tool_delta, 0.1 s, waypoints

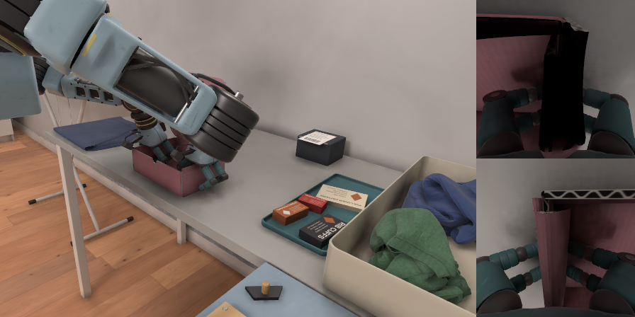R -75 404 779, 0 100 0, -74 0 67, 26, tips 19 -21 108, 19 21 108, -19 21 107, -19 -20 107. L -213 405 934, 21 96 21, -75 2 66, 3, tips 19 11 107, 19 -8 105, -19 -9 108, -19 10 108. Base. Camera 404, 2 38 93, 100 -5 0

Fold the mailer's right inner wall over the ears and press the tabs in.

R499498502499500500496t500502499i500496499m500496499r500502499 L500502510499495500497t500489491i500514488m500515484r500485484 B500500500
